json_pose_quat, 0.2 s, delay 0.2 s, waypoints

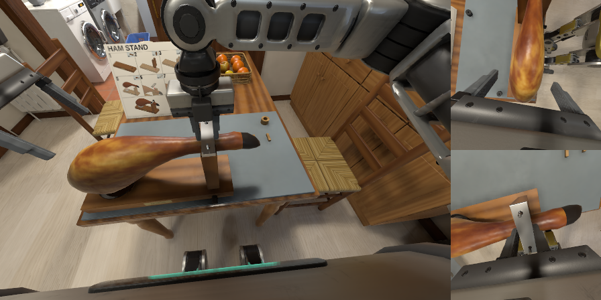R 360 14 1004, 0 0 -100, 3 -100 0, 29. L 359 293 1045, -3 -42 -91, -100 6 0, 110. Base. Head -5 53. Camera 114 -7 1265, 60 -5 -80, -9 -100 0
{"right": {"position": [0.360, 0.014, 1.004], "rotation": [0.001, 1.000, 0.013, 0.002], "gripper": 0.029}, "left": {"position": [0.359, 0.293, 1.045], "rotation": [0.157, 0.667, -0.712, 0.149], "gripper": 0.110}, "base": [0.000, 0.000, 0.000], "head": [-0.089, 0.925]}

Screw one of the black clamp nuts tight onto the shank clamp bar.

{"right": {"position": [0.360, 0.014, 1.005], "rotation": [0.000, 1.000, 0.013, 0.003], "gripper": 0.050}, "left": {"position": [0.359, 0.292, 1.045], "rotation": [0.160, 0.667, -0.713, 0.149]}}
